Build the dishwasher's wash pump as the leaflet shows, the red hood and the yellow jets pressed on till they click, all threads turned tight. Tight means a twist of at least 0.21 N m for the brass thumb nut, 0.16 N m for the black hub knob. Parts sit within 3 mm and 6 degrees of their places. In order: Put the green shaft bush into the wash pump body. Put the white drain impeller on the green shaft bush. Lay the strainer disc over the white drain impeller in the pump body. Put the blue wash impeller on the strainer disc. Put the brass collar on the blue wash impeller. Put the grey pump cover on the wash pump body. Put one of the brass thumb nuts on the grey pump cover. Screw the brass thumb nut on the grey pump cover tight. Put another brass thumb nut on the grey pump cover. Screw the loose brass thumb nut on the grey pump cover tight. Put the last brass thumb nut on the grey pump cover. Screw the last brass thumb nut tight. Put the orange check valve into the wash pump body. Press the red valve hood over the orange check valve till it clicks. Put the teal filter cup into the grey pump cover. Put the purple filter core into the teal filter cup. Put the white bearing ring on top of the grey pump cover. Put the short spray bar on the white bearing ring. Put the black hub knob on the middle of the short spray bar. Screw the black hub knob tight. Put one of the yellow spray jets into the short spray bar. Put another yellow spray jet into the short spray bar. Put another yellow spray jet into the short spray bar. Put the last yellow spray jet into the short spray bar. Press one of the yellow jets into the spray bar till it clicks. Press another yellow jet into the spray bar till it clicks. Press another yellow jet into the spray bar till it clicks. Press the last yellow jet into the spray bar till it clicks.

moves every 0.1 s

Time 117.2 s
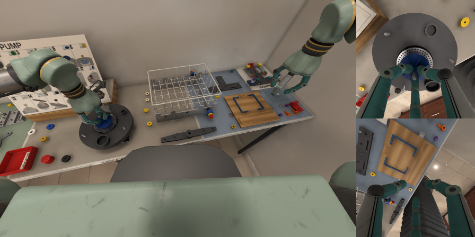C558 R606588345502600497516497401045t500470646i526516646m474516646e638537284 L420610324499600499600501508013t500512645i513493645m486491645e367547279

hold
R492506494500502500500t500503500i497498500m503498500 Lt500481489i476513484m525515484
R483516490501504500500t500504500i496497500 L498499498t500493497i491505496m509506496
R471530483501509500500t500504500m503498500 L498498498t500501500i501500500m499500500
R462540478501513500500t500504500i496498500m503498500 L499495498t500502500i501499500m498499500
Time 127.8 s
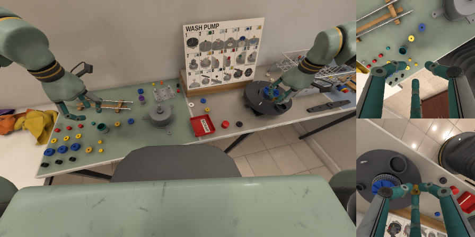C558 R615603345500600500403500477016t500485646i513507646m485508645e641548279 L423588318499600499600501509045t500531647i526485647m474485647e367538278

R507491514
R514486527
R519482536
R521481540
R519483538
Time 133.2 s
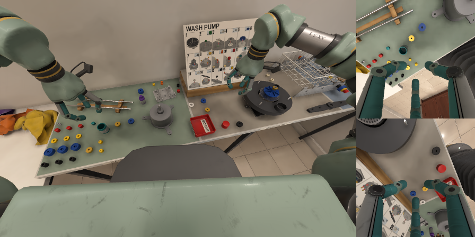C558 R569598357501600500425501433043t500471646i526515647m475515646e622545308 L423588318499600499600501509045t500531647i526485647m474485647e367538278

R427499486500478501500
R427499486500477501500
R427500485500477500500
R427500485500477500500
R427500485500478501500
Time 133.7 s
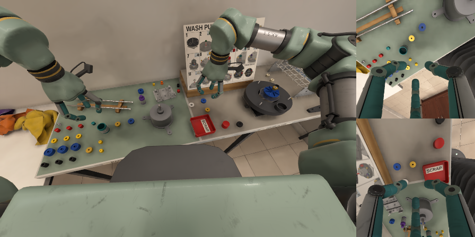C558 R538598351501600501451501413043t500471646i526515647m475515646e602545322 L423588318499600499600501509045t500531647i526485647m474485647e367538277

R427500485500479501500
R427500485499479501500
R428499485500480500500
R428499486500481500500
R429500486500483501500
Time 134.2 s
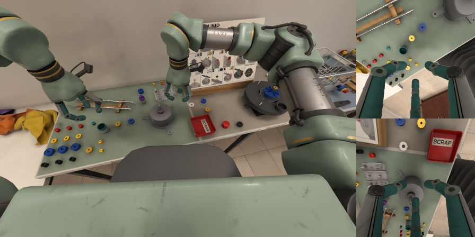C558 R501599344501600500485500401043t500471646i526515647m475515646e573543333 L423588318499600499600501509045t500531647i526485647m474485647e367538277

R435504487500485501500
R446508488500488501500
R465512492500492501500
R482513495500495501500
R494511498
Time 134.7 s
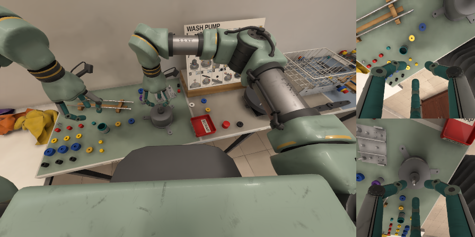C558 R482604341501600500500500400043t500471646i526515647m475515646e552545334 L424588318499600499600501509045t500531647i526485647m474485647e368538278

R499507499
hold
R501500499
hold
hold
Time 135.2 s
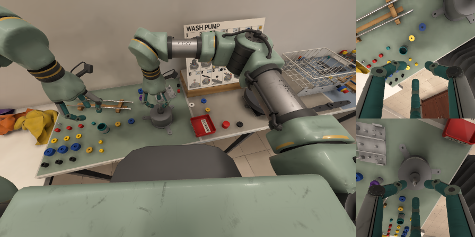C558 R481605341500600500501500400043t500471646i526515647m475515646e551547334 L423588318499600499600501509045t500531647i526485647m474485647e368538278

hold
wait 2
R503499499
hold
R503499499
hold
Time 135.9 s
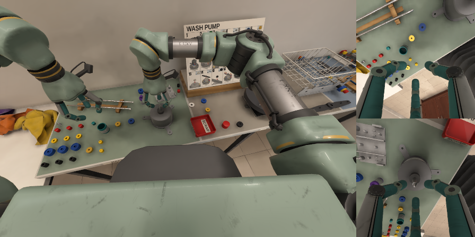C558 R482605341500600500501500400043t500471646i526515647m475515646e552547334 L423588318499600499600501509045t500531647i526485647m474485647e368538278

hold
hold
R502508499
R502518500
R502527500
R502529500
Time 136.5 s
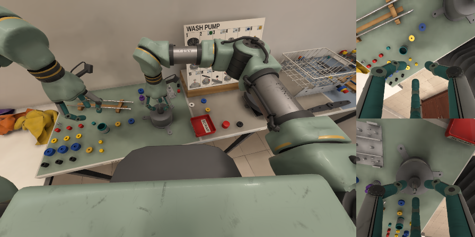C558 R482612341500600500501500400043t500471646i526515647m475515646e552551334 L423588318499600499600501509045t500531647i526485647m474485647e368538278

R502526499
R502519499
R501511499
R501505499
hold
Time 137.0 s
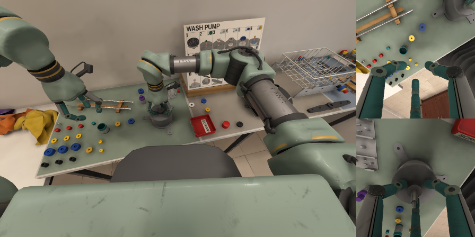C558 R482620341500600500501500400043t500471646i526515647m475515646e552556334 L423588318499600499600501509045t500531647i526485647m474485647e368538277

hold
R501499499
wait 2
R500499499t500504500i496498500m504498500
R500500499
Rt500504500i496498500m504497500
Rt500504500i496498500m504497500
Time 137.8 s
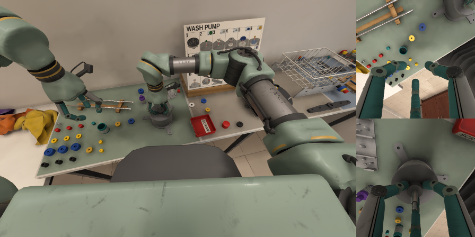C558 R482620341500600500501500400035t500474646i522513647m478513646e552557334 L423588318499600499600501509045t500531647i526485647m474485647e368538278

Rt500504500i496498500m504497500
Rt500499500i496497500m501499500
Ri496497500m499500500
R501497499t500509497i491495496m510494496
R501488499t500517494i482490490m520489490
R503475500t500517493i482490489m521489489
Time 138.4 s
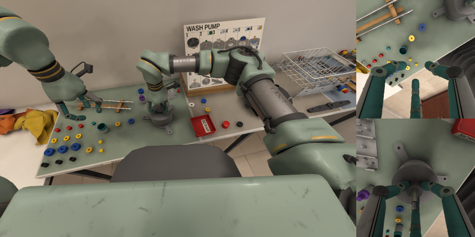C558 R482618341500600500501500400028t500477646i518511646m481511646e552556334 L423588318499600499600501509045t500531647i526485647m474485647e368538277

R510461501t500516493i481488489m521488489
R520453502500502500500t500515494i483489490m519488490
R533453504500506500500t500517493i480488488m521487488
R545458506500510500500t500519491i478487486m524486486
R557466509500513500500t500521489i475486483m526485483e552484495
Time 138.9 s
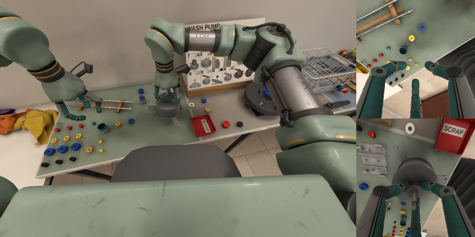C558 R495599344500600500492500400028t500477646i517510646m481511646e563543334 L423588318499600499600501509045t500531647i526485647m474485647e368538278

R566472511500515500500i476486484
R573479512500518500500t500521490
R575483512500519500500i476485484
R576486512500520499500
R576486512500521499500
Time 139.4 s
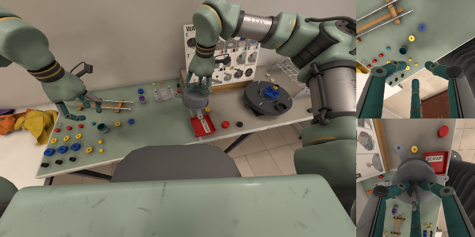C558 R528591350500600500464500407027t500477646i517510646m481511646e591539327 L423588318499600499600501509045t500531647i526485647m474485647e367538277

R576487512500522500500
R576486512500522500500
R576486512500522500500
R576487512500522499500
R576487513500522499500
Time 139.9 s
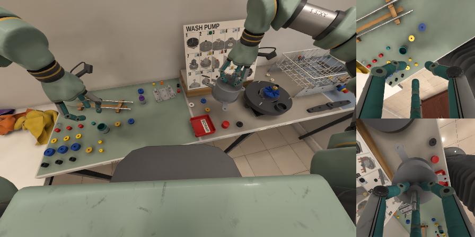C558 R563586356500600500433500425027t500477646i517510646m481511646e615537312 L423588318499600499600501509045t500531647i526485647m474485647e367538277

R576487513500522499500
R575486513500522500500
R575486512500521500500
R575486512500520500500
R575486512500519499500
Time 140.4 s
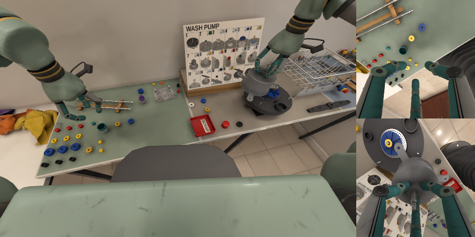C558 R598580362499600499412499452027t500477646i517510646m481511646e627534300 L423588318499600499600501509045t500531647i526485647m474485647e367538277

R574487512500518499500
R570489511501516499500
R559498509501512499500
R544511507500509499500
R525528504500505499500
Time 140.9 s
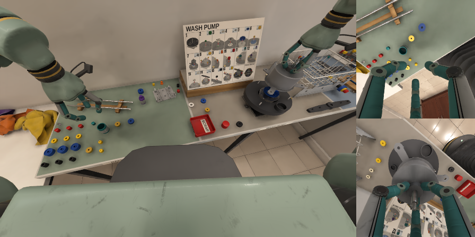C558 R626580367499600499404499472027t500477646i517510646m481511646e628533297 L423588318499600499600501509045t500531647i526485647m474485647e367538277

R510539501500503499500
R501537499
R499526498
R498514499501500500500
R499507499
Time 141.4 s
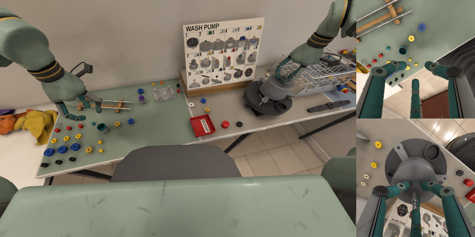C558 R627594367500600499404500473027t500477646i517511646m482512646e630541297 L423588318499600499600501509045t500531647i526485647m474485647e367538277

hold
R499499498t500522489i477485485m524483484
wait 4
Rm523482484
R498498498
R497497498
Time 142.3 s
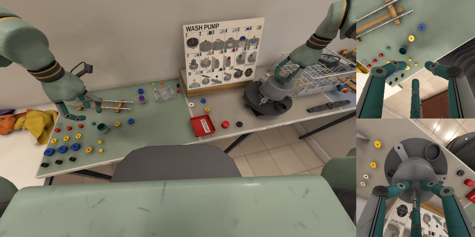C558 R627595367500600500404500473027t500477646i517511646m482512646e630541297 L423588318499600499600501509045t500531647i526485647m474485647e367538277

hold
hold
R499498499
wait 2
R499499498
R499500498501500500500i478484485m523481484
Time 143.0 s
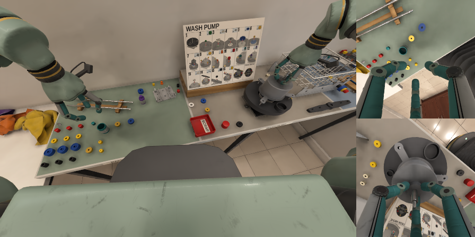C558 R626595367500600500404500473027t500477646i517511646m482512646e630541297 L423588318499600499600501509045t500531647i526485647m474485647e367538277

R499501498
R499502498
R499502498
R499502499
R499501499
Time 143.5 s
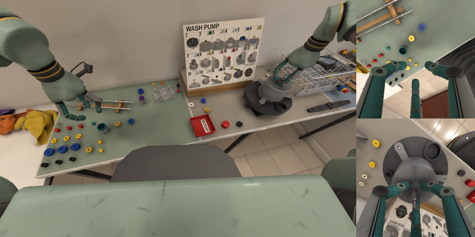C558 R626597367500600501404500473027t500477646i517511646m482512646e631543296 L423588318499600499600501509045t500531647i526485647m474485647e367538277

hold
hold
hold
R499503498
R499507498
R499509499
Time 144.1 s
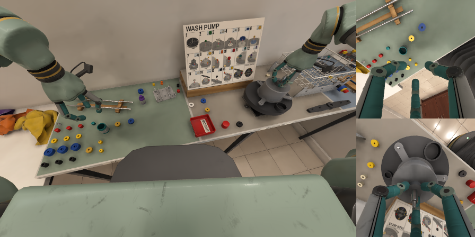C558 R626599367500600501404500473027t500477646i517511646m482512646e631544296 L423588318499600499600501509045t500531647i526485647m474485647e367538277

R500507499i479484486m522481484
hold
hold
R499498499
hold
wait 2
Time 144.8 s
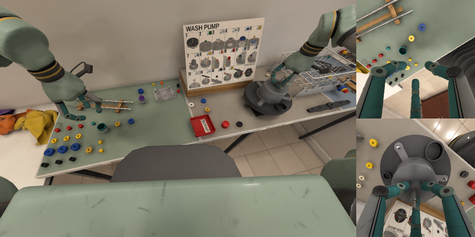C558 R626601367500600501404500473027t500477646i517511646m482511646e631545296 L423588318499600499600501509045t500531647i526485647m474485647e367538277

Rt500518492i484487491m518486490 L500508507500499500500t500495500i496502500m503502500
Rt500506497i494496497m506495497 L500520515500498500500t500492498i491505497m508505497
R499496499t500499500i501500500m499500500 L501539524500495500500t500496500i497502500m502502500
R499493499t500498500i502501500m498501500 L500554529501493499500t500492497i491505496m509506496
R498484498t500498500i502502500m497501500 L500562525501492499500t500501500i502499501m498499501
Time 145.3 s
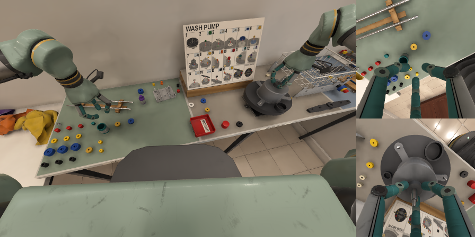C558 R626600367500600501404500473032t500474647i519512646m480513646e631544296 L423604327500600499599501515027t500522645i518489645m481490644e368543282

R497475495t500497500i503502500m497502500 L500560517502493499500
R491469488t500496500i506503500m495503500 L500547508502495500500
R485469479i506503500m495502500 L500531502t500502501m498499501
R475476469 L499516500501498500500
R468485461 L500508499
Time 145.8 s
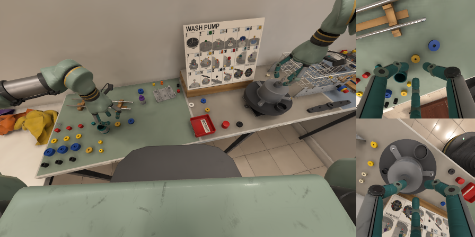C558 R621589361500600501404500473043t500470647i525515646m475515646e634539291 L424621331500600500598500521036t500526646i522487646m477487646e370553285

R465494458
R467499460i501500500
R474501469
R482502478
R490501488
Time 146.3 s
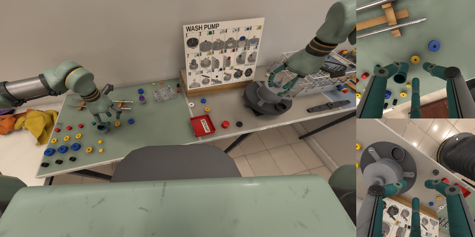C558 R607588345500600501404501474045t500470647i526515646m474515646e639541283 L424622331500600500598500522036t500526647i522487646m477487646e370554286

hold
hold
hold
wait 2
L499509500
L499519501
